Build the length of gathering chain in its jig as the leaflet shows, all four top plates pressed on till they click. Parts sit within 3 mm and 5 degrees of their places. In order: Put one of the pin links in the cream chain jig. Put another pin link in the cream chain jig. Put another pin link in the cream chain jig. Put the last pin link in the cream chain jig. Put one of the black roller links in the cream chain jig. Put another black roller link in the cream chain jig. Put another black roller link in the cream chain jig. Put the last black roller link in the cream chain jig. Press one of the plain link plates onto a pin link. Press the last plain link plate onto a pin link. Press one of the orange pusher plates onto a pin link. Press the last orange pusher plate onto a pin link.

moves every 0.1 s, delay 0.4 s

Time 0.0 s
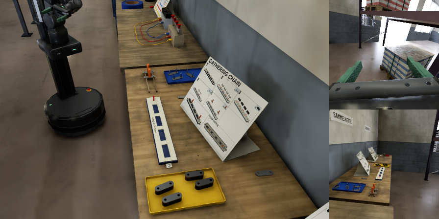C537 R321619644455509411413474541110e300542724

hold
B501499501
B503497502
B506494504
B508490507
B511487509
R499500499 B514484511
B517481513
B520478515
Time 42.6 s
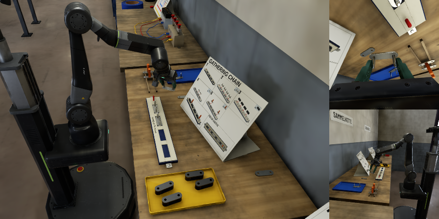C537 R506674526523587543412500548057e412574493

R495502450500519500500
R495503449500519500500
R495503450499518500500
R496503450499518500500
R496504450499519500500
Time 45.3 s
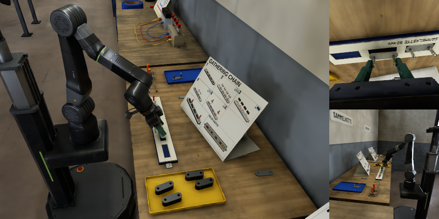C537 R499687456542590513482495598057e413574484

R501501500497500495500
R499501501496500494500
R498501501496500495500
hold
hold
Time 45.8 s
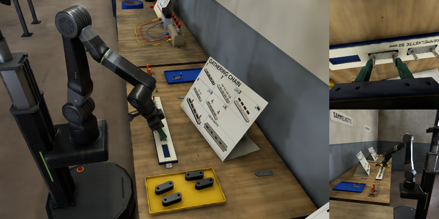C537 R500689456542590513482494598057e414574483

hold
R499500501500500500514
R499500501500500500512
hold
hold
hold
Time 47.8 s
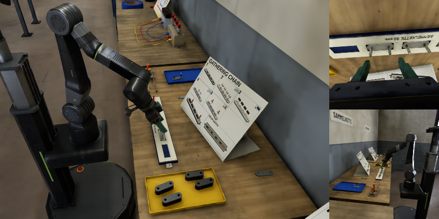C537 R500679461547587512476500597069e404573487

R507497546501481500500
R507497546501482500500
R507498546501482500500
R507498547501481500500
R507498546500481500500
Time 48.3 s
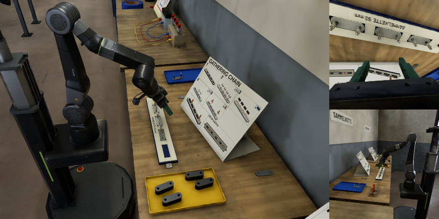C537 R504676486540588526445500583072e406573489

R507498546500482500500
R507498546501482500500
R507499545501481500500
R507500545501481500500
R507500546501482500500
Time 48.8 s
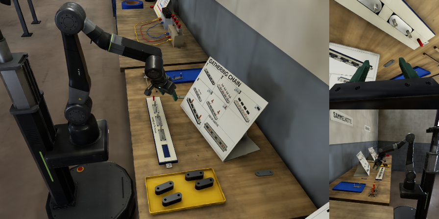C537 R508675511528588538419500559072e413574492

R507499546501482499500
R506499545501482499500
R506500544500482500500
R507501545500482500500
R507501545501482500500
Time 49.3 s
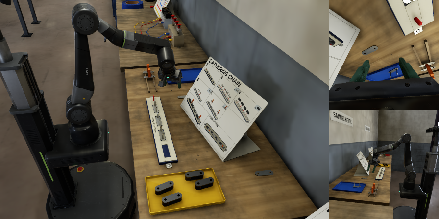C537 R512675537513588546404500528072e425577499

R506501545501482500500
R506501545501482500500
R506501545501482500500
R506502543501482500500
R505505539500484500500
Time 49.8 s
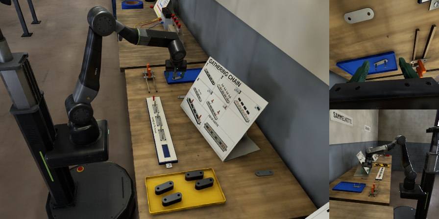C537 R516675562496588548400500493072e439584511

R504509532500487500500
R503511521501492500500
R501511510501496500500
R500506502
hold
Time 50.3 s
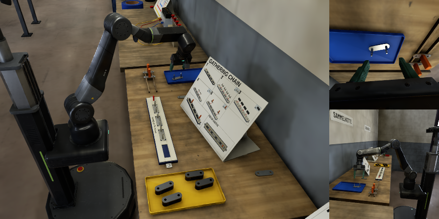C537 R520678586481588544408499461072e451595525

hold
hold
hold
hold
R499499498
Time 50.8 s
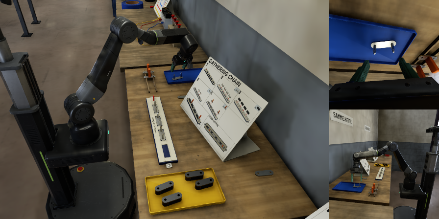C537 R521682590478587543410499456072e454598528

R498498497
hold
R499499499
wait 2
R500506499500499499500
R500513499
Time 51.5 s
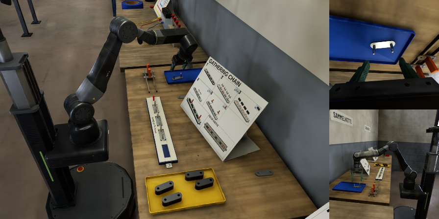C537 R520681590478587543410499456072e453597527

R499516499
R499516499
R499514499
R499512499
R499506499
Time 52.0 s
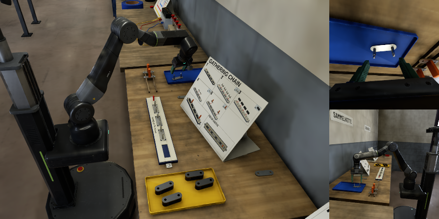C537 R521686590478588543411500455072e455599528

hold
hold
R500499499500500499460
R500499499500500499460
R499499499500500500460
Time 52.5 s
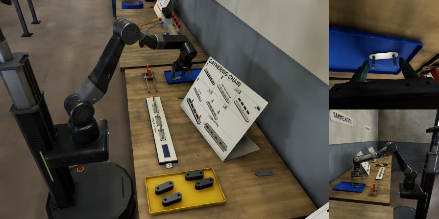C537 R521692590478588543411500455072e456600529

R499499499501500500460
R499499499501500500490
R499499499500500500490
R499499499500500500490
hold
hold
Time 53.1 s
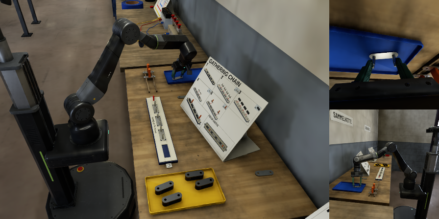C537 R521692590479588544411501455057e456600529

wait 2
R500492499
R500483498
R498476489500503500500
R497473478500507500500
R495477463500512500500
R494485452500516500500
R494490447500517500500
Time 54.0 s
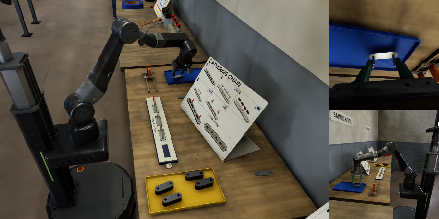C537 R521686588480588544410501457057e454597527

R494493446500518500500
R494494446500518500500
R493494446499518500500
R493494446499518500500
R493494446500518500500
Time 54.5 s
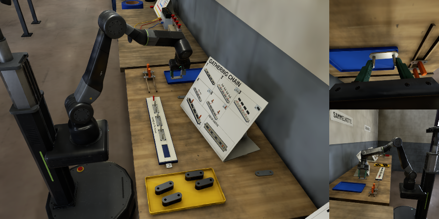C537 R518678563493587548401501485057e441585511

R494495446500518501500
R494496446499518501500
R494497446499518500500
R493497446500518500500
R494498446500518500500
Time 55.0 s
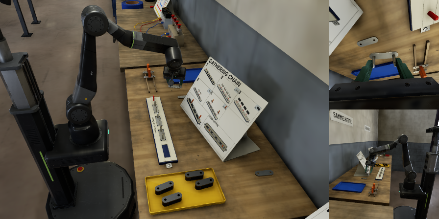C537 R515675533510587548402500520057e428578498

R494499446499518500500
R494499446499518500500
R494500447500518500500
R494501446500519500500
R494502446499519500500
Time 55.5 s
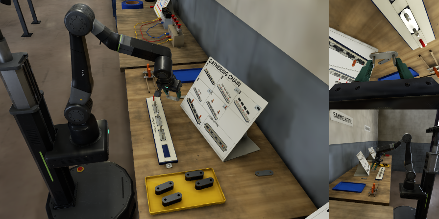C537 R511674503526587542415500552057e417575490

R494502446499518500500
R495503446500518500500
R495504446500518500500
R495504446499519500500
R495504446499519501500
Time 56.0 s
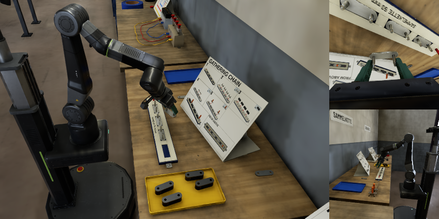C537 R508675473539587530438500578057e412574486

R495504448499518501500
R496508453500516500500
R496511461500513500500
R498513475499508500500
R499512489499504500500
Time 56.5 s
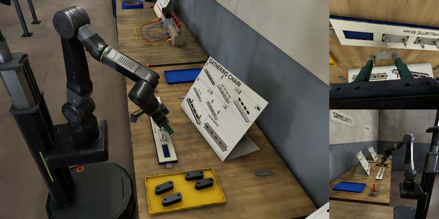C537 R505678443546587515469500595057e415575480

R500507497
R500502500
hold
hold
hold
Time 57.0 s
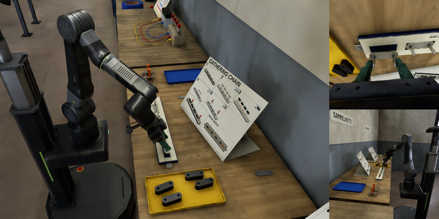C537 R504684431548587509482500598057e420576475

hold
R500500503
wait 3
R498504501502500503500
R497510501503500506500
R498510500503500505500
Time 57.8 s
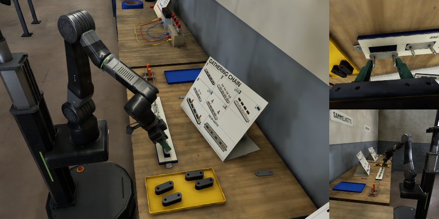C537 R504684432548587509482500598057e420576476

R500507500502500503500
R501504499501500502500
R502502499500500500500
R501501500499500498500
R500501501497500496500
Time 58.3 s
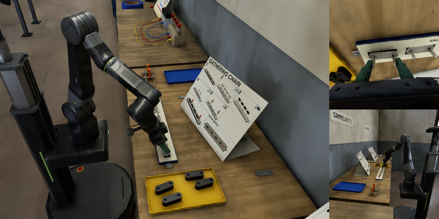C537 R503688432542590513483494598057e424578473

R499501501496500494500
R498501501496500495500
R498500501498500497500
hold
hold
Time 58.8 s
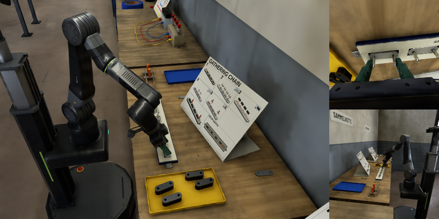C537 R504689431546588510482499598057e424577473

hold
R499500501500500500514
R499500501500500500512
hold
hold
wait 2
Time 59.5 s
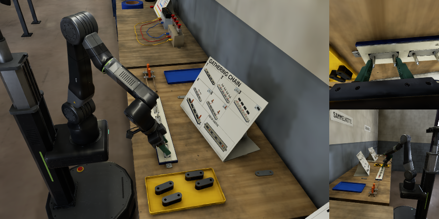C537 R504690431548587508482501598057e423577474

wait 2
R500492501
R500484500500501500500
R499477496500504500500
R499473492500507500519
R499477485500512500500
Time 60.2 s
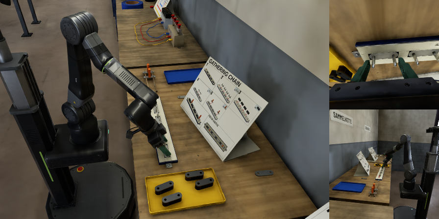C537 R504688431548587508482501598069e422577474

R499486480500516500500
R499492478500518500500
R498494477500519500500
R498496477500518500500
R499497477500518500500
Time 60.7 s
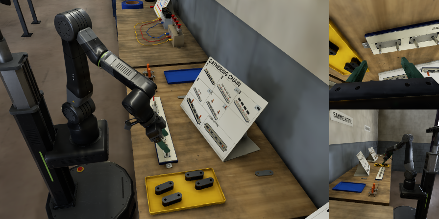C537 R503677425549587500500500600088e416575477

R499498477500518500500
R498498478499518500500
R498499478499519500500
R498499478500519500500
R499500477500518500500
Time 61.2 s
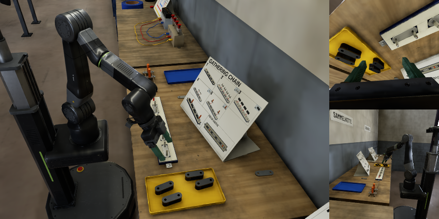C537 R503675412545588484535500594088e418576476

R499500478500518500500
R498501478500518501500
R498502478500518500500
R498503477500518500500
R498504478500518500500
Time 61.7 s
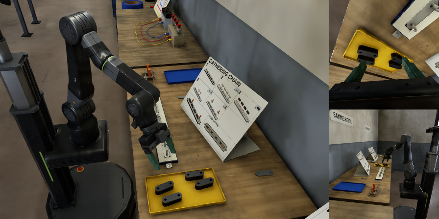C537 R502675399537588469565500576088e423577472

R498507480500516500500
R499508484499513500500
R499511490499509500500
R499511495500505500500
R499506499500502500500
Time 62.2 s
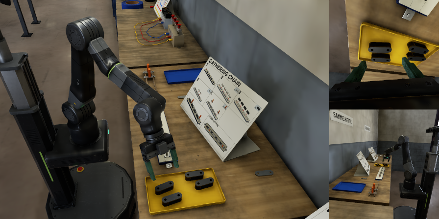C537 R502678387524588460586499550088e430581467

hold
R499500501
hold
hold
hold
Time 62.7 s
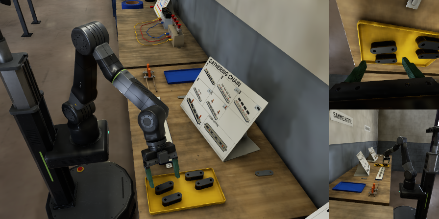C537 R501682383520588457591500542088e434583464

R499504502
R499510503
R499515503
R499516503
R499514502
R499511501
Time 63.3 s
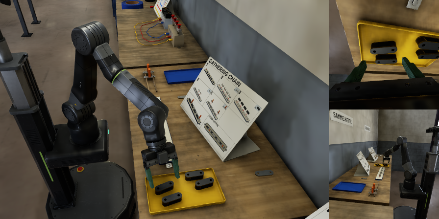C537 R501684384520588457591500542088e435583463

R499506501
hold
hold
R499499501500500500460
R500499501500500500460
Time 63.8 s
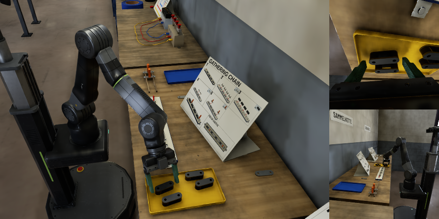C537 R501692384520588457591500542088e438585461

R500499501500500500460
hold
R499499500500500500460
R499499500500500500490
R499499501500500500490
R499499501500500500490
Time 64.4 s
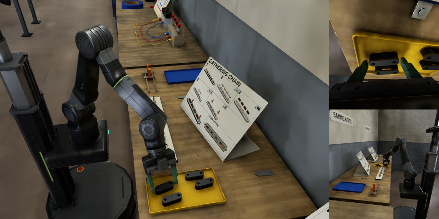C537 R501692384520588457591500542073e438585461

hold
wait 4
R499492501
R499483502499499500500
R499475510499497500500
R498472521500494500500
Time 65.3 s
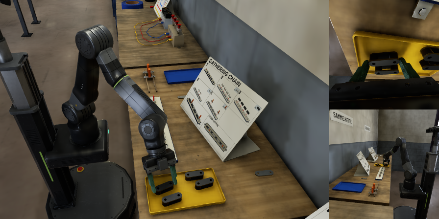C537 R501692384520588458591500542073e438585461

R496476536500490500500
R494484548500487500500
R494490553500486500500
R494492554501485500500
R494493554501485500500
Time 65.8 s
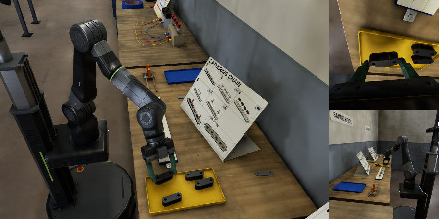C537 R500680393524588459586500550073e429580470

R494493554500485500500
R495494555500485500500
R495494555501484500500
R494495554501484500500
R494495554501485500500
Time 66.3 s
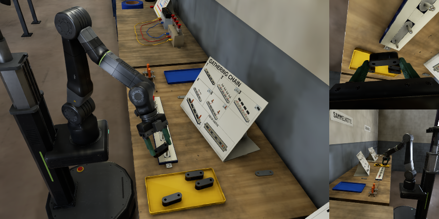C537 R497676422534588467569501572073e412574483

R495496555500485500500
R495496555500484500500
R495497554501484500500
R495497554501485501500
R495498554501485501500
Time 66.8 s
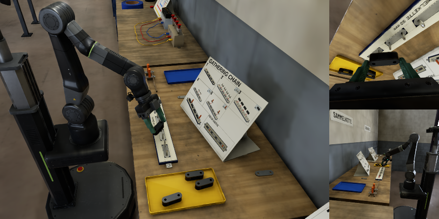C537 R494673452542588478546501589073e396573489

R495499555501484500500
R495499555501484500500
R495499554501484500500
R495500554501484500500
R495501554501485500500
